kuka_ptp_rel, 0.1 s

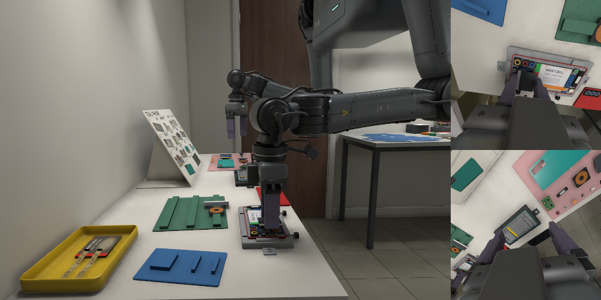R joints -15 7 -6 127 13 -112 25, 329 -250 163, 0 0 -100, -50 -87 1, 94. L joints -24 -1 3 115 6 -91 -9, 290 266 44, 0 0 -100, -1 -100 0, 37. Torso joints 559. Base. Camera 377 775 273, 0 -99 -17, -100 0 -3

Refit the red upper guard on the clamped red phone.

L: PTP_REL {A1 0.07, A2 -0.10, A3 0.13, A4 -0.51, A5 -0.03, A6 0.45, A7 -0.12}
L: GRIP(33.7)
